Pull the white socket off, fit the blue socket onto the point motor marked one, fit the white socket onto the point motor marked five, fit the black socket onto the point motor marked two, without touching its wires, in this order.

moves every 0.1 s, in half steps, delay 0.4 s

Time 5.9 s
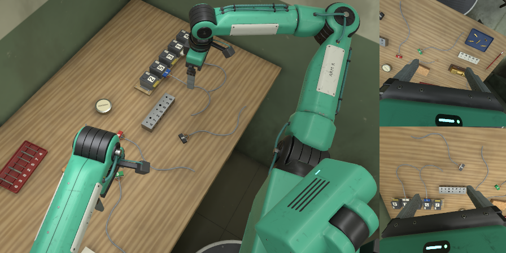C559 R515732433501600500469500405110e610679439 L460720330500600500469500405110e443677243

hold
hold
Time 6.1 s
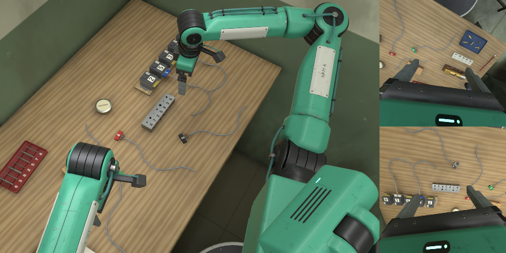C559 R509732428501600500473500404110e602679438 L459720323500600500473500404110e446677234

hold
hold
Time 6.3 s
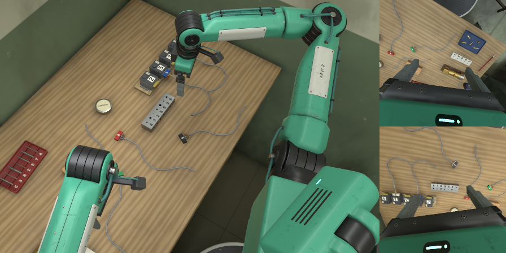C559 R508732428501600500473500404110e601679438 L459720323500600500474500404110e447677232

hold
hold
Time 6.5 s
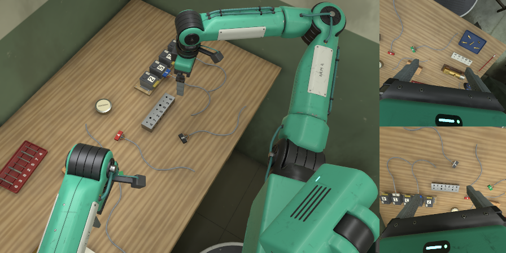C559 R508732429501600500473500404110e601679438 L459720324500600500474500404110e447677232

R506508521500502500495
R511520547500506500484
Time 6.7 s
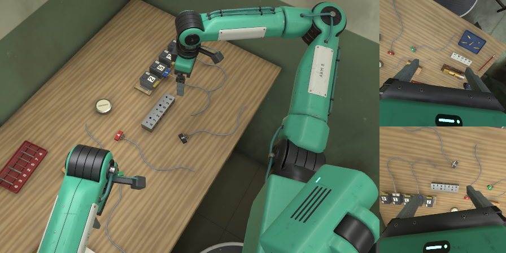C559 R508732428500600500473500404110e601678438 L459720323500600500474500404110e447677232

R514532573500510500500e513510500
R516542592502512501489e511500497
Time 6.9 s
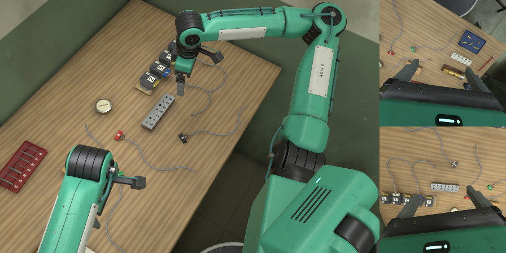C559 R508732428500600500473500404110e601678438 L459720323500600500474500404110e447677232

R517548603502514501500e504502499
R517546603502514501489e494514505
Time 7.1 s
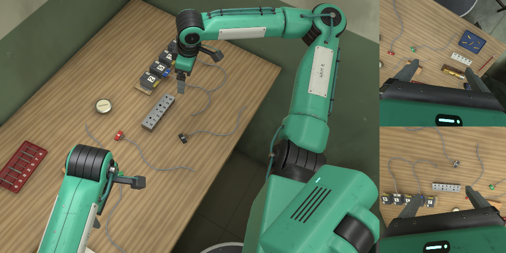C559 R509734432501600500472500404095e601680438 L459720323500600500474500404110e447677232

R517546603502514501500 L501498496
R517548605502512501489
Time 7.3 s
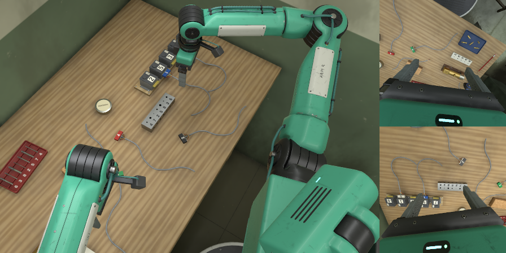C559 R510738441501600499468499405084e603681438 L459720323500600500474500404110e447677232

R519548606502512501500
R517548605502514501491
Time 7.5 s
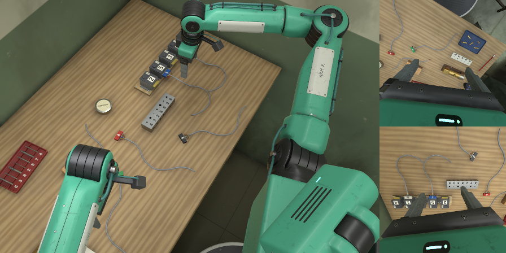C559 R512744453500600499463499407073e604680438 L459720323500600500474500404110e447677232

R511552603502512501500
R505560602502512501500
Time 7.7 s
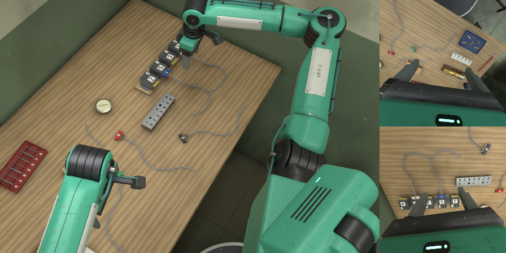C559 R514749464500600499458499409062e603682438 L459720323500600500474500404110e447677232

R493568592e428666504
R477572577
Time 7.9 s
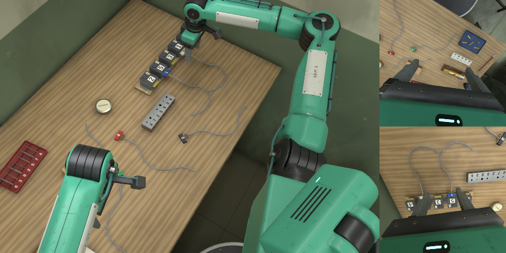C559 R516755476500600499454499411052e602687440 L459720323500600500474500404110e447677232

R471554554
R478536533
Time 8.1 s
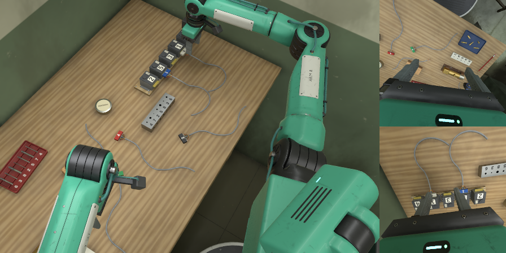C559 R516760488500600499451499413052e599699442 L459720323500600500474500404110e447677232

R492516514
R499502502
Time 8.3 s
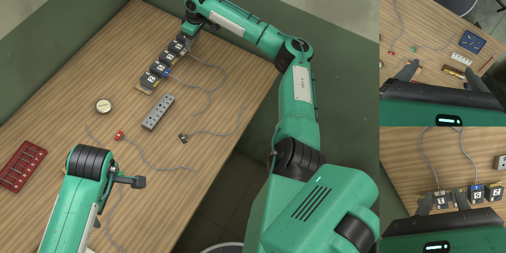C559 R515768498499600499449499414052e592717442 L459720323500600500474500404110e447677232

hold
hold
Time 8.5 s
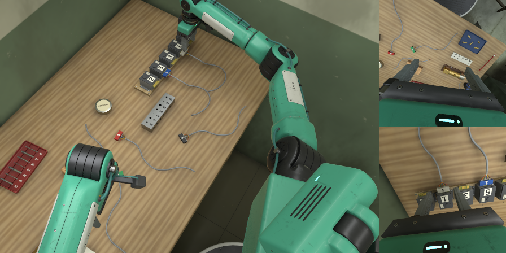C559 R512774503500600499449499414052e583725441 L459720323500600500474500404110e447677232

hold
hold
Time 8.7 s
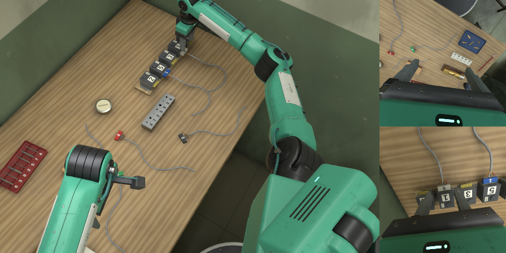C559 R510776505500600500449500414052e580727441 L459720323500600500474500404110e447677232

R502496494
R502494492
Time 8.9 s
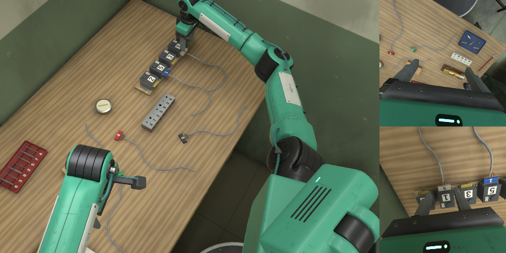C559 R511775505500600500449500414052e580727441 L459720323500600500474500404110e447677232

hold
hold
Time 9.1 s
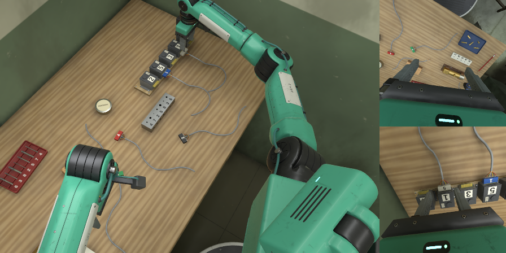C559 R510776505500600500449500414052e580727441 L459720323500600500474500404110e447677232

hold
R499516498500502500500
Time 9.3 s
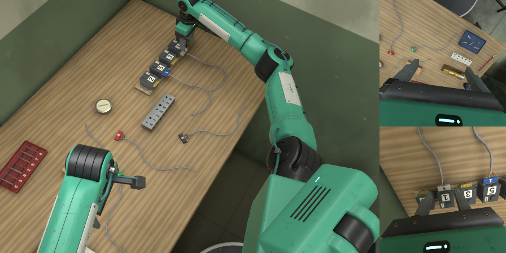C559 R510775504500600500449500414052e580727441 L459720323500600500474500404110e447677232

R496534499
R497542497
R501538498501500498500
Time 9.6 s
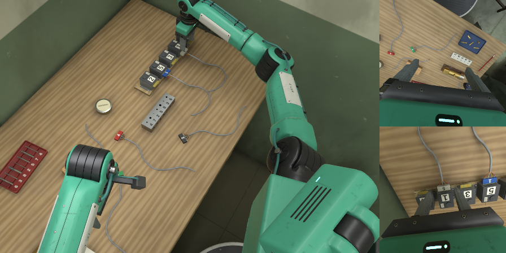C559 R511775504500600500449500414052e580727441 L459720323500600500474500404110e447677232

R501532498
R501526496500500500500
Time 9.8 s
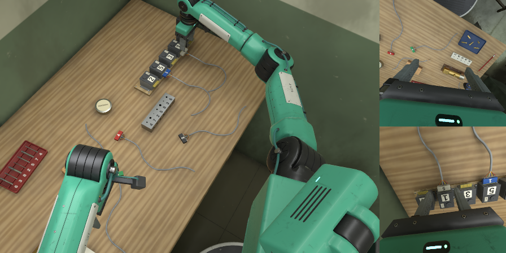C559 R510777504500600500448500414052e580728441 L459720323500600500474500404110e447677232

R503514497
hold
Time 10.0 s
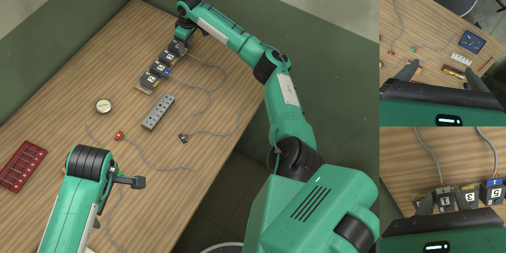C559 R510782504500600500448500415052e579730441 L459720323500600500474500404110e447677232

hold
R501496496500500500460
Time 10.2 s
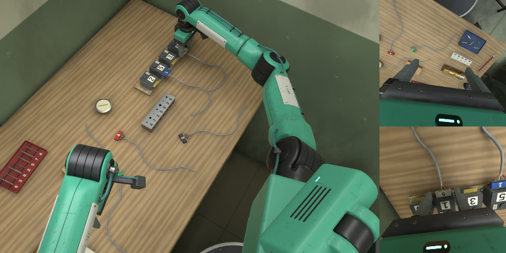C559 R509786504501600500448500414052e578731440 L459720323500600500474500404110e447677232

R501496496500500500460
R502496499500500500460
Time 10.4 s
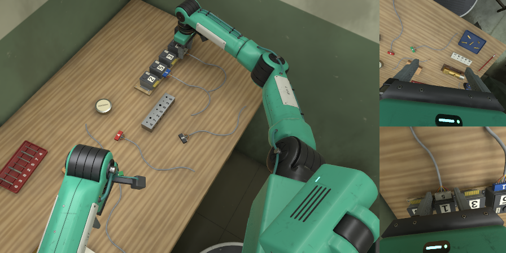C559 R509788504501600500448500414052e578732440 L459720323500600500474500404110e447677232

R502496499500500500490
R502496499502500501490
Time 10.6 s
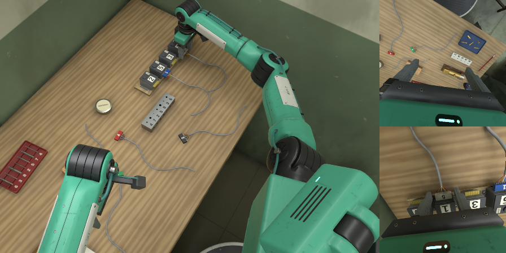C559 R510788504501600500448500414052e578732440 L459720323500600500474500404110e447677232

R502496499502500501490
hold
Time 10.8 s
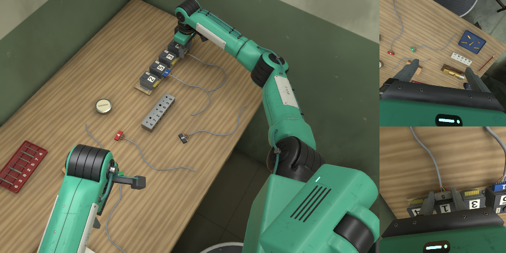C559 R509788504501600500448500414038e577732440 L459720323500600500474500404110e447677232

hold
hold
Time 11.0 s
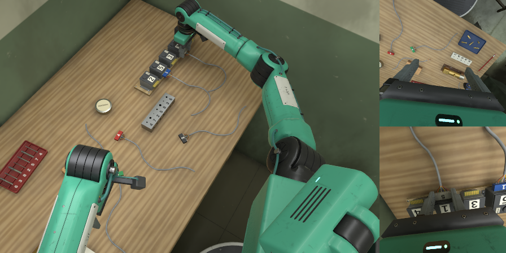C559 R509788504501600499448500414038e577732440 L459720323500600500474500404110e447677232

hold
R506496495500500500500
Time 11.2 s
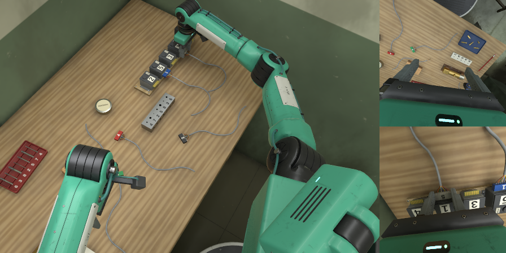C559 R509788504501600500448500414037e578732440 L459720323500600500474500404110e447677232

R510496495
R513496491499500498500
R518496489
R520496487
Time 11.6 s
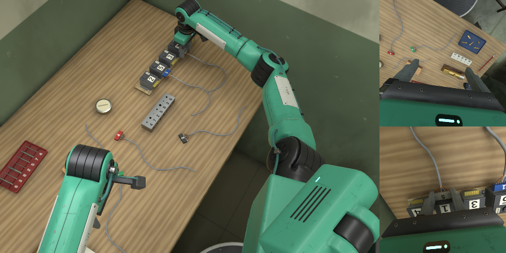C559 R509788504501600500448500414037e577732440 L459720323500600500474500404110e447677232

R522496483
R518496476500498500500
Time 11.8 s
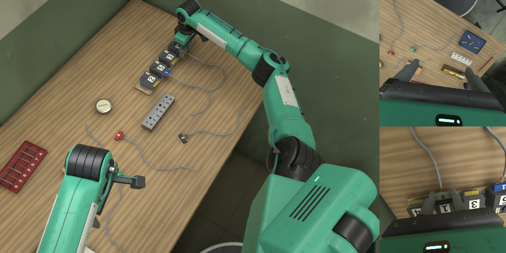C559 R509788504500600500448500414037e578732440 L459720323500600500474500404110e447677232

R510500465501494498500
R494502442498486493500
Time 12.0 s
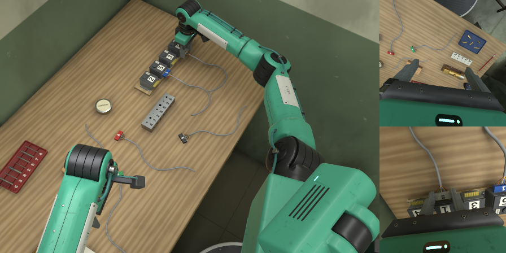C559 R511788503501600499448500414037e580732440 L459720323500600500474500404110e447677232

R479504425495480490500
R478516435493482489500
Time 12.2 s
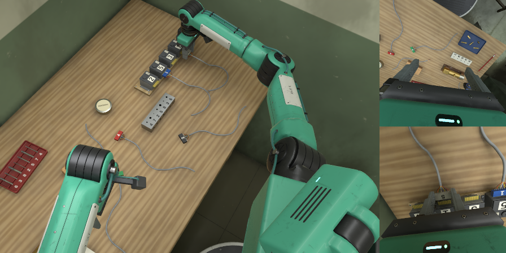C559 R513788502501600499448500414037e582731440 L459720323500600500474500404110e447677232

R486528456493490489500
R494528477496496493500
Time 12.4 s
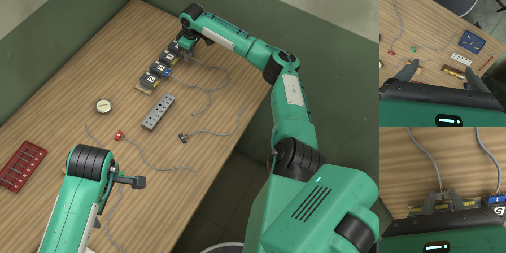C559 R514788497503600500451501413037e586729440 L459720323500600500474500404110e447677232

R500520494
R503510497
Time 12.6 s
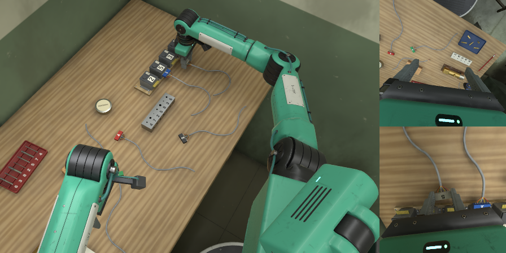C559 R511789489507600498458501409037e587730440 L459720323500600500474500404110e447677232

R503500497500500500500
hold
